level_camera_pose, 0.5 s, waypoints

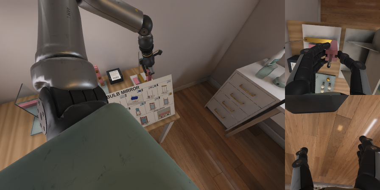R 261 1117 -312, 8 99 -9, 73 1 69, 126, tips 0 -79 143, 23 77 145, 0 78 144, -23 78 145. L 45 492 570, 13 98 16, 41 9 -91, 23, tips 0 19 144, 23 -15 146, 0 -21 147, -23 -13 145. Base. Head 49 53. Camera 1487, 0 80 60, 100 0 0
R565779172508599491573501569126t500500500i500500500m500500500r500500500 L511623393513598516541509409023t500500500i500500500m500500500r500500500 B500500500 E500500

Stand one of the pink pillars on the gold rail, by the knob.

Rt500499499 L511623392513598516541509409034t500506500i500492500m500494500r500493500
